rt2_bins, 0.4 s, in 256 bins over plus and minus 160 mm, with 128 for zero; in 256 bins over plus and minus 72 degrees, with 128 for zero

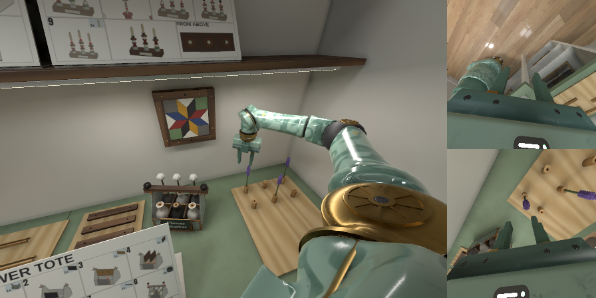R 427 -519 1026, 0 1 -100, -90 -43 -1, 40. L 343 557 1014, 0 1 -100, 100 6 0, 48. Base. Head -45 34. Camera 106 -63 1464, 59 -59 -56, -71 -71 0

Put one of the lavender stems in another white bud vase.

0 121 112 124 127 128 130 163 128 128 128 128 128 128 144 128 128 128 128 128
